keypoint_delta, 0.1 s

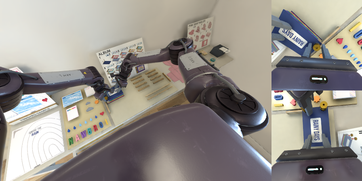R -153 631 403, -43 86 -25, -51 0 86, 34. L -230 627 320, 0 100 0, -36 0 -93, 34. Base. Head -31 58. Camera 700, 0 85 53, 100 0 0

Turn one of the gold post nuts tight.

R500503500502501499502501499 L500500501518499496483500503 B500500500
